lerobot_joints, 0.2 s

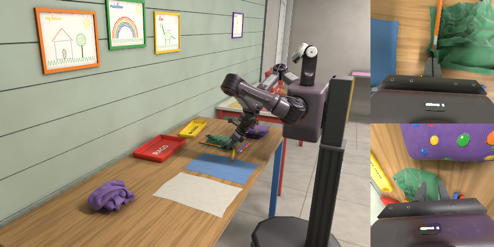R joints 115 41 -122 131 -59 -19 78, 440 -120 831, 42 10 -90, -90 -8 -43, 30. L joints 114 16 -126 127 -62 -28 17, 434 72 804, 53 0 -85, 2 -100 1, 2. Torso joints 611. Base. Camera -196 1641 1486, 49 -82 -31, -86 -51 0
{"right_j1.pos": 115.5, "right_j2.pos": 41.1, "right_j3.pos": -121.9, "right_j4.pos": 130.6, "right_j5.pos": -58.5, "right_j6.pos": -19.4, "right_j7.pos": 78.1, "right_grip.pos": 27, "left_j1.pos": 114.5, "left_j2.pos": 16.5, "left_j3.pos": -125.6, "left_j4.pos": 126.8, "left_j5.pos": -62.4, "left_j6.pos": -27.8, "left_j7.pos": 17.5, "left_grip.pos": 2, "t1.pos": 610.8, "forward.pos": 0.0, "left.pos": 0.0, "turn_left.pos": 0.0}

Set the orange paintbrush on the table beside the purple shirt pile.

{"right_j1.pos": 118.0, "right_j2.pos": 39.4, "right_j3.pos": -119.5, "right_j4.pos": 126.5, "right_j5.pos": -61.4, "right_j6.pos": -8.8, "right_j7.pos": 71.3, "right_grip.pos": 27, "left_j1.pos": 114.5, "left_j2.pos": 16.5, "left_j3.pos": -125.6, "left_j4.pos": 126.8, "left_j5.pos": -62.4, "left_j6.pos": -27.8, "left_j7.pos": 17.5, "left_grip.pos": 0, "t1.pos": 610.7, "forward.pos": 0.1, "left.pos": 0.1, "turn_left.pos": 0.0}
